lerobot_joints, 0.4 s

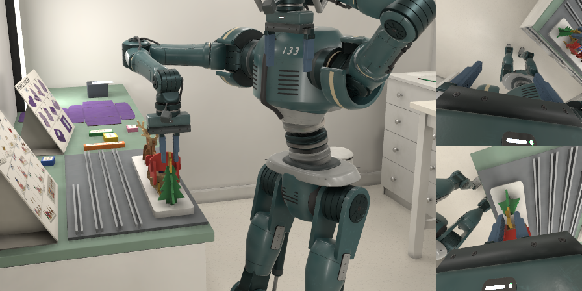R joints 94 42 -99 120 -91 83 12, 375 -136 160, 0 0 -100, 91 -41 0, 22. L joints 135 49 -82 126 -40 104 -95, 237 166 431, 0 0 -100, 0 -100 0, 110. Torso joints 479. Base. Camera 1205 1122 620, -60 -75 -27, -78 62 -1
{"right_j1.pos": 93.6, "right_j2.pos": 42.1, "right_j3.pos": -99.2, "right_j4.pos": 120.2, "right_j5.pos": -91.1, "right_j6.pos": 83.0, "right_j7.pos": 12.0, "right_grip.pos": 20, "left_j1.pos": 135.2, "left_j2.pos": 49.3, "left_j3.pos": -81.7, "left_j4.pos": 125.7, "left_j5.pos": -39.7, "left_j6.pos": 104.1, "left_j7.pos": -94.5, "left_grip.pos": 100, "t1.pos": 479.2, "forward.pos": 0.0, "left.pos": 0.0, "turn_left.pos": 0.0}

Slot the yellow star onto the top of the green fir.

{"right_j1.pos": 99.1, "right_j2.pos": 42.9, "right_j3.pos": -94.2, "right_j4.pos": 120.5, "right_j5.pos": -83.3, "right_j6.pos": 88.6, "right_j7.pos": 11.4, "right_grip.pos": 20, "left_j1.pos": 135.2, "left_j2.pos": 49.4, "left_j3.pos": -81.7, "left_j4.pos": 125.7, "left_j5.pos": -39.7, "left_j6.pos": 104.1, "left_j7.pos": -94.5, "left_grip.pos": 100, "t1.pos": 479.3, "forward.pos": -0.1, "left.pos": -0.1, "turn_left.pos": 0.0}
